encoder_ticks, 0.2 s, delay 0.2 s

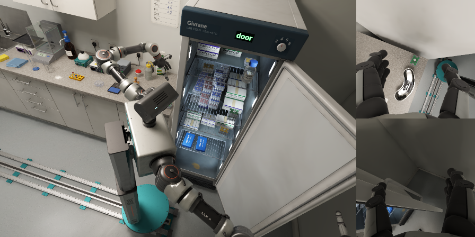R joints 79 63 -44 29 -68 73 -126, 697 -696 418, 82 36 -44, 14 -88 -45, 126, tips 0 -76 145, 23 74 147, 0 74 147, -23 74 147. L joints 63 127 -63 108 -56 65 -127, 337 592 356, 47 -15 -87, -31 -95 0, 118, tips 0 68 145, 23 -67 147, 0 -67 146, -23 -67 146. Torso joints 820. Base. Camera -91 -614 1242, 29 61 -74, 94 -33 9
2948,2767,1552,2380,1276,2876,613,126,0,-76,145,23,74,147,0,74,147,-23,74,147,2762,3488,1336,3279,1409,2786,606,118,0,68,145,23,-67,147,0,-67,146,-23,-67,146,820,0,0,2048

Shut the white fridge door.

2904,2693,1562,2412,1285,2741,727,126,0,-76,145,23,74,147,0,74,147,-23,74,147,2763,3488,1335,3279,1409,2786,606,118,0,68,145,23,-67,147,0,-67,146,-23,-67,146,820,0,0,2048
